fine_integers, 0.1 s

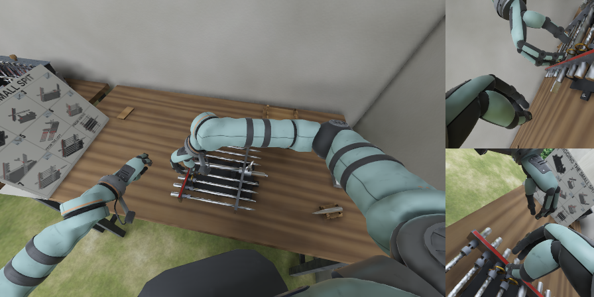R 426 7 125, -4 -8 -100, 44 90 -9, 18, tips 13 24 104, 17 54 106, 3 54 105. L 466 124 137, 60 -16 -79, -57 61 -55, 4, tips 13 -31 104, 18 -47 105, 3 -48 105. Base. Camera 110 -20 614, 60 -17 -78, -25 -97 2
42615,657,12522,-6998,-30425,1321,1785,1300,2390,10425,1741,5436,10564,295,5435,10512,46611,12374,13671,-10583,23421,-5623,407,1258,-3102,10430,1806,-4749,10500,334,-4790,10534,0,0,0

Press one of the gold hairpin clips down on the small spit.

42403,298,12476,-6601,-30532,1063,510,1400,3590,10125,1741,4536,10264,395,5035,10412,46229,12216,13709,-9937,23807,-5569,1728,1263,-2444,10428,1807,-5419,10505,334,-5442,10533,1,0,0
